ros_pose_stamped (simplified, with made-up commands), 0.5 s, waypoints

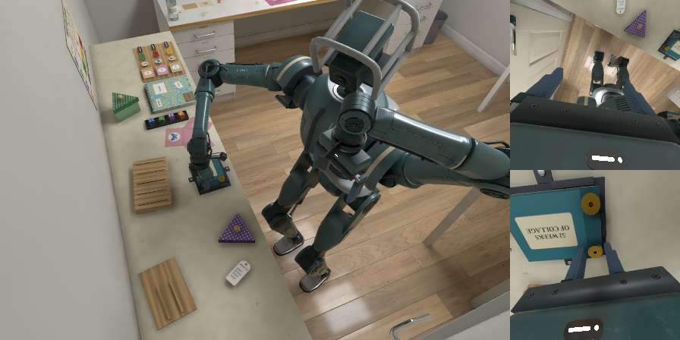R 431 -241 41, 0 0 -100, 5 100 0, 34. L 279 215 481, 0 0 -100, 0 -100 0, 110. Base. Camera 698 500 1114, -35 -51 -79, -84 54 2
right_pose: {position: {x: 0.4313, y: -0.2406, z: 0.0410}, orientation: {x: 0.024, y: 1.000, z: 0.002, w: 0.001}}
right_gripper: {position: 0.0336}
left_pose: {position: {x: 0.2788, y: 0.2154, z: 0.4810}, orientation: {x: 1.000, y: 0.000, z: 0.000, w: 0.000}}
left_gripper: {position: 0.1100}
base: {forward: 0.0000, left: 0.0000, turn_left: 0.000}

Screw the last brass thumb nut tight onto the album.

right_pose: {position: {x: 0.4312, y: -0.2404, z: 0.0409}, orientation: {x: 0.026, y: 1.000, z: 0.002, w: 0.000}}
right_gripper: {position: 0.0000}
left_pose: {position: {x: 0.2790, y: 0.2155, z: 0.4813}, orientation: {x: 1.000, y: 0.000, z: 0.000, w: 0.000}}
base: {forward: 0.0000, left: 0.0001, turn_left: 0.000}
